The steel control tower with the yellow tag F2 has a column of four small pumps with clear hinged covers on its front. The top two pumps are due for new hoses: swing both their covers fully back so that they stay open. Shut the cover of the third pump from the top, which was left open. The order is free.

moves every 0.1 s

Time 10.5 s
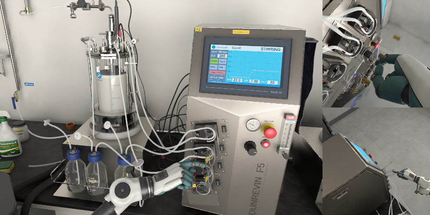C521 R528625403582554519553416511000t532578594i528609621m505541564r490538559l478538555e414658356

R516490489499505504500
R512493494499504503500
hold
R501497499
hold
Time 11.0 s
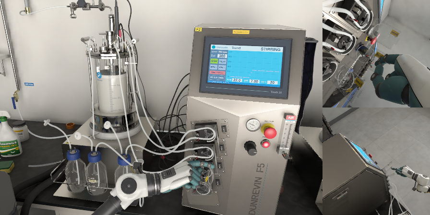C521 R532624400581557514556418510000t532578594i529608622m505541564r490538559l478538555e419656357

Ri500502500
hold
R496502496i499503499
R489509487500499500500
R484517481i499503499
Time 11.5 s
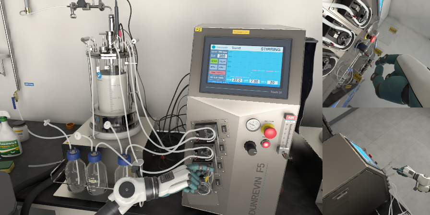C521 R530627397581557515556418511000t532578594i528610621m505541564r490538559l478538555e418656353

R483522479500499500500i500501500
R489525484500499500500i500499500
R498529490
R507527501500498500500
R514521513
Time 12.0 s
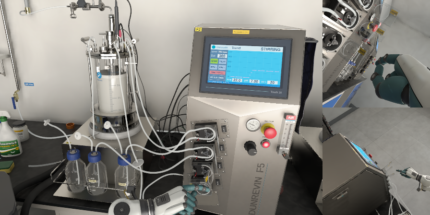C521 R529640392580557517556418512000t532578594i528610621m505541564r490538559l478538555e412657341

R513511518
R507504512
hold
hold
hold
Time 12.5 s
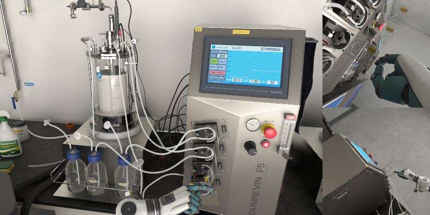C521 R532642396580557517556418512000t532578594i528610621m505541564r490538559l478538555e413658347

hold
hold
hold
hold
hold
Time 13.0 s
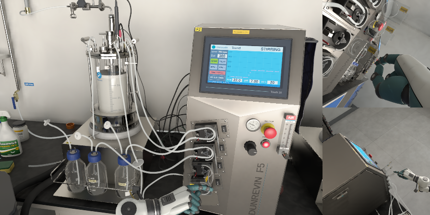C521 R532642396580557517556418512000t532578594i528610621m505541564r490538559l478538555e413658347

R495498505
R490500511500499500500
R482502518
R477505522500499500500
R478505526500499500500i501500500
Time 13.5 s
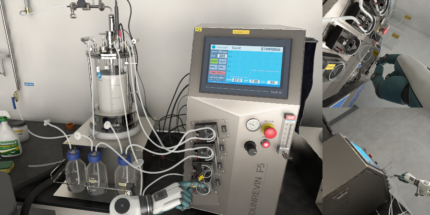C521 R526644402580557518556418512000t532578594i528610621m505541564r490538559l478538555e409661351

R482505529
R487502530500498500500
R490502530
R493501526
R495501521500499500500
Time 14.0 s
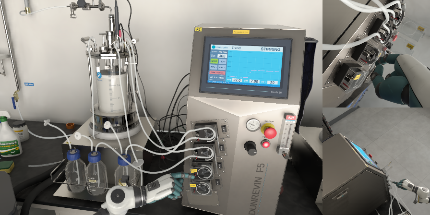C521 R520646417579558519556418513000t532578594i529610621m505541564r490538559l478538555e404664364

R499499519
R501499517
R502498512
hold
Ri507502499
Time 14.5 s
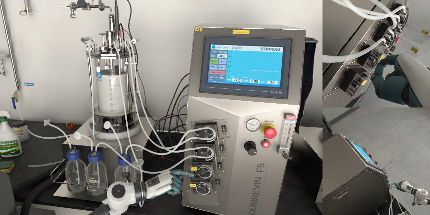C521 R520646421580557520556418512000t532578594i522607622m505541564r490538559l478538555e404663370

Ri508503499
Ri509503499
Ri510503499
R502500507i511504499
R502500508i512504499
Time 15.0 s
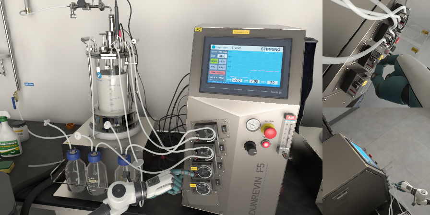C521 R520646421580557520556418511000t532578594i523606622m505541564r490538559l478538555e404663370

Ri513505498
Ri514506497
hold
Ri516507497
R501500504i517508496
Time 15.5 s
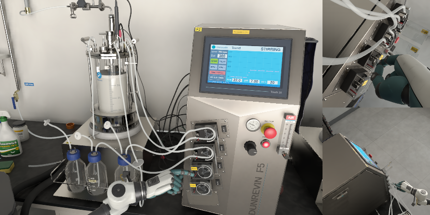C521 R520646421580557519556418511000t532578594i523607623m505541564r490538559l478538555e404663371

R493500492
R484498478i517507496
R473497469i514506496
R466495466i500499500
R462494466i493497502
